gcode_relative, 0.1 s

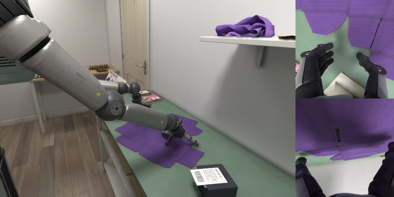R 744 -87 19, 58 35 -73, -40 91 11, 126, tips 0 -102 125, 23 102 129, 0 102 129, -23 102 129. L 675 216 36, 32 11 -94, -89 -31 -34, 60, tips 0 40 145, 23 -38 147, 0 -38 147, -23 -38 147. Base. Camera 133 -746 591, 48 80 -36, 85 -52 -1

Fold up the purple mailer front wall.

T1 G91 G1 X-2.4 Y-0.8 Z-2.4 A-0.2 B0.9 C0.3 S126.1
T2 G91 G1 X-2.4 Y-0.5 Z-2.5 A0.0 B0.0 C0.0 S60.8
